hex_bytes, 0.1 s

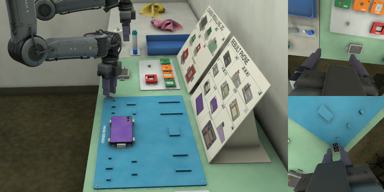R -146 678 1330, -6 99 -8, -59 -10 -80, 28. L -87 560 1683, 2 100 -2, -1 -2 -100, 94. Base. Camera 706, 0 47 88, 100 1 0

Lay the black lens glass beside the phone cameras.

7F88058258127F67FEB34800800800800800800000800800800
